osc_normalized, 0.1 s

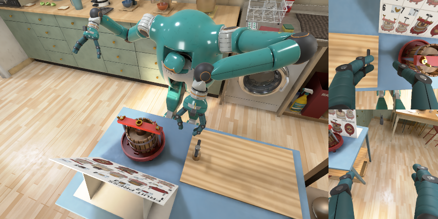R 286 -516 1064, 75 11 -65, 27 -95 16, 126, tips 0 -75 146, 12 74 147, -12 74 147. L 484 217 1002, 35 -5 -94, 14 -99 10, 42, tips 0 30 145, 12 -29 147, -12 -29 146. Base. Camera 893 356 1581, -58 -35 -73, -47 88 -5

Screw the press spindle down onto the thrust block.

[0.000, 0.000, 0.000, 0.000, 0.000, 0.000, -1.00, 0.000, 0.000, 0.000, 0.000, 0.000, 0.000, 0.000, 0.000, 0.000, -0.006, 0.056, -0.027, 0.015, 0.101, 0.006, 0.34, 0.000, 0.000, 0.000, 0.000, 0.000, 0.000, 0.000, 0.000, 0.000, 0.000, 0.000, 0.000]
